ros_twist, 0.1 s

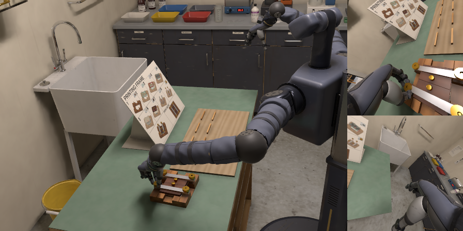R 537 -247 293, 0 0 -100, 100 0 0, 96, tips 15 -12 123, 21 106 124, 4 106 125, -13 107 122, -28 104 102. L 313 619 57, -1 0 -100, -98 20 1, 17, tips 16 -31 124, 24 -64 125, 6 -61 125, -10 -42 56, -22 -42 51. Base. Camera -607 1228 966, 68 -54 -50, -65 -75 -8

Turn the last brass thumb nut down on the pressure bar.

right_twist: {linear: {x: 0.000, y: 0.000, z: 0.000}, angular: {x: 0.00, y: 0.00, z: 0.00}}
right_gripper: {position: 0.096}
right_thumb: {thumb_x: 0.000, thumb_y: 0.000, thumb_z: 0.000}
right_index: {index_x: 0.000, index_y: 0.000, index_z: 0.000}
right_middle: {middle_x: 0.000, middle_y: 0.000, middle_z: 0.000}
right_ring: {ring_x: 0.000, ring_y: 0.000, ring_z: 0.000}
right_little: {little_x: 0.000, little_y: 0.000, little_z: 0.000}
left_twist: {linear: {x: 0.000, y: 0.000, z: 0.000}, angular: {x: 0.03, y: -0.02, z: -2.02}}
left_gripper: {position: 0.002}
left_thumb: {thumb_x: 0.000, thumb_y: 0.000, thumb_z: 0.000}
left_index: {index_x: 0.000, index_y: 0.000, index_z: 0.000}
left_middle: {middle_x: 0.000, middle_y: 0.000, middle_z: 0.000}
left_ring: {ring_x: 0.000, ring_y: 0.000, ring_z: 0.000}
left_little: {little_x: 0.000, little_y: 0.000, little_z: 0.000}
cmd_vel: {linear: {x: 0.000, y: 0.000}, angular: {z: 0.00}}
